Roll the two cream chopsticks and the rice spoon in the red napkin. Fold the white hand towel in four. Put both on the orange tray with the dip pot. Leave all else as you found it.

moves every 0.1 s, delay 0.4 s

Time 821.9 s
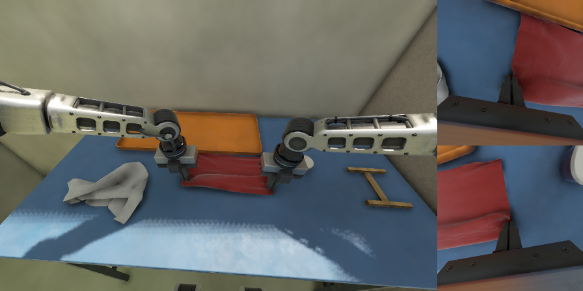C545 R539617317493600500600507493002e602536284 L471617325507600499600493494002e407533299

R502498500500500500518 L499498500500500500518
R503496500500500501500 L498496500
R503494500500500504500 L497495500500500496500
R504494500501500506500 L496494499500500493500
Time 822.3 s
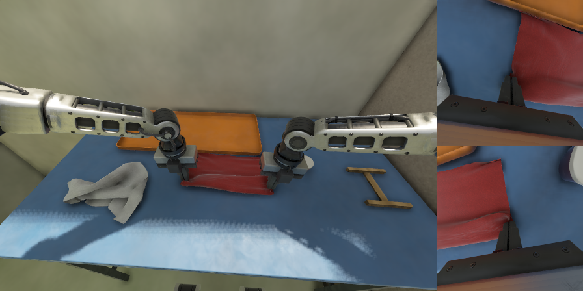C545 R539617317493600500600507493002e602536284 L471616325507600499600493494002e407533299

R504495500501500507500 L496495499499500493500
R503496501500500506500 L497496500499500494500
R502498501500500503500
hold
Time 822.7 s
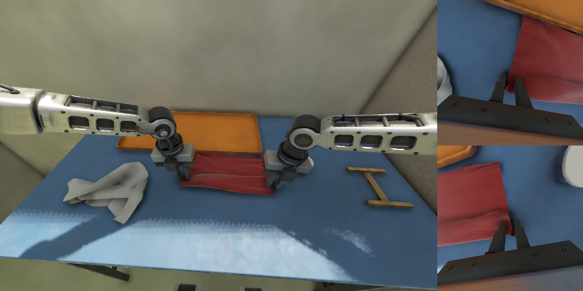C545 R541614317488599501599512494020e606536281 L470614325512599499599488494020e403533296

hold
hold
hold
R500501499 L500500499
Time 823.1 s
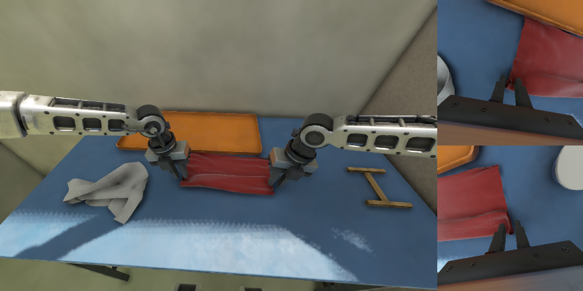C545 R542613317483598501598517494020e608536278 L469613325517598499598483494020e400533294

L500501499
hold
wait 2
R498499502500500499519 L502499501500500501518
R497499504500500498500 L503499502500500502500
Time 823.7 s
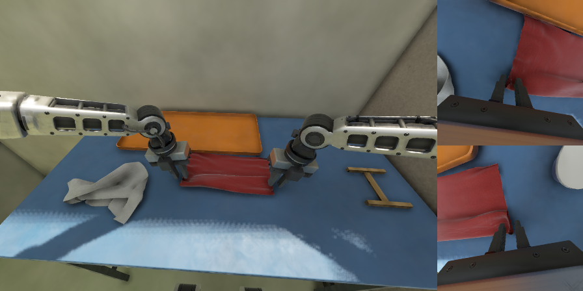C545 R542613317483598501598517494020e608536278 L469613324517598499598483494020e400533294

R496499507500500497500e490496510 L504499504501500503500
R495498508499500496500e488494512 L505498505501500504500
R494498508499500495500 L506498505500501505500
R495499508500500496500 L506500505500500505500
R496503507500500497500 L505503504500500503500
